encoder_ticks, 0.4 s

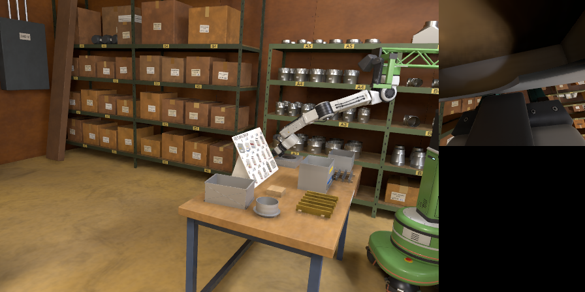R joints -18 73 119 63 -34 -25 108, 972 -178 22, 65 -27 -71, 38 93 0, 54. Torso joints 470. Base. Camera 1036 2052 604, 13 -97 -22, -99 -14 4
1848,2881,3403,2770,1666,1759,3280,54,470,0,0,2048

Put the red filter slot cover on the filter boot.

1849,2882,3404,2770,1664,1759,3281,14,470,0,0,2048
